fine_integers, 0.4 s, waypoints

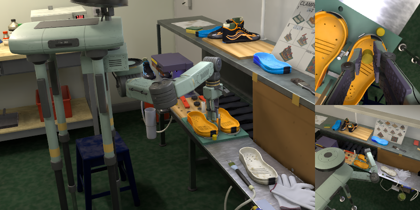R 606 -88 122, 4 -5 -100, -78 -62 0, 19. Base. Camera 209 -1671 859, 8 92 -38, 99 -10 -5
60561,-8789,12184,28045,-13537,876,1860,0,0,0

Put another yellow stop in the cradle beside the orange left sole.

69032,-11174,9454,27140,-15226,952,1302,2,-2,0
